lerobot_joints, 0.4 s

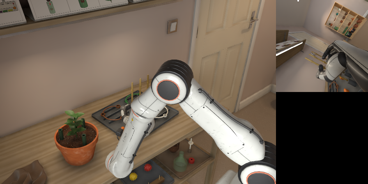R joints -25 45 116 130 -125 121, 624 -35 220, 87 -44 22, -45 -89 4, 15, tips 25 41 155, 24 93 157, 9 62 105, -14 57 94, -31 56 85. Torso joints 526. Camera -91 653 887, 61 -60 -52, -70 -71 1
{"j1.pos": -25.5, "j2.pos": 44.8, "j3.pos": 116.3, "j4.pos": 130.3, "j5.pos": -125.3, "j6.pos": 120.7, "grip.pos": 11, "thumb_x.pos": 24.5, "thumb_y.pos": 40.9, "thumb_z.pos": 155.1, "index_x.pos": 24.4, "index_y.pos": 92.6, "index_z.pos": 156.9, "middle_x.pos": 9.1, "middle_y.pos": 61.7, "middle_z.pos": 105.2, "ring_x.pos": -14.3, "ring_y.pos": 57.4, "ring_z.pos": 93.7, "little_x.pos": -30.7, "little_y.pos": 55.7, "little_z.pos": 84.5, "t1.pos": 526.5}

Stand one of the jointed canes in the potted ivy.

{"j1.pos": -24.1, "j2.pos": 45.0, "j3.pos": 114.4, "j4.pos": 128.9, "j5.pos": -123.9, "j6.pos": 119.1, "grip.pos": 11, "thumb_x.pos": 24.6, "thumb_y.pos": 40.9, "thumb_z.pos": 155.1, "index_x.pos": 23.8, "index_y.pos": 92.8, "index_z.pos": 157.2, "middle_x.pos": 8.3, "middle_y.pos": 61.8, "middle_z.pos": 105.6, "ring_x.pos": -14.4, "ring_y.pos": 57.4, "ring_z.pos": 93.9, "little_x.pos": -30.4, "little_y.pos": 55.4, "little_z.pos": 83.6, "t1.pos": 526.5}
